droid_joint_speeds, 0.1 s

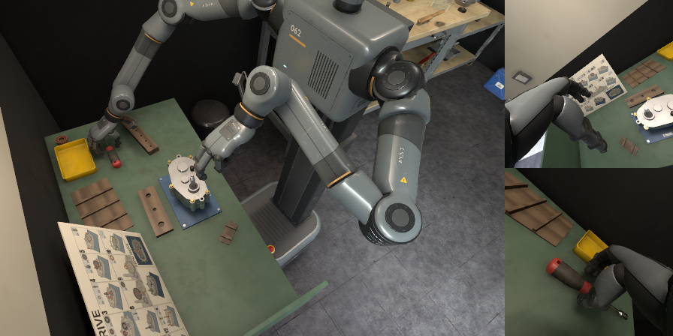R joints 50 61 -105 53 -45 1 161, 598 -447 856, 0 -3 -100, 99 -12 0, 45, tips 17 16 123, 26 77 124, 6 78 125, -15 78 121. L joints 52 51 -56 143 38 -104 87, 445 50 1213, 0 0 -100, -100 0 0, 90, tips 17 7 124, 28 -100 124, 6 -100 124, -13 -40 67. Torso joints 843. Base. Camera 698 392 1807, -42 -39 -82, -77 62 10

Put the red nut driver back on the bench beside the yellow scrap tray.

[0.40, 0.23, -0.51, 0.39, 0.05, -0.12, 0.24, 0.31, 0.000, -0.052, 0.000, 0.000, 0.055, 0.000, 0.000, 0.055, 0.000, 0.000, 0.052, 0.000, 0.00, 0.00, 0.00, 0.00, 0.00, 0.00, 0.00, 0.06, 0.000, 0.000, 0.000, 0.000, 0.000, 0.000, 0.000, 0.000, 0.000, 0.000, 0.000, 0.000, 0.000, 0.000, 0.000, 0.00]
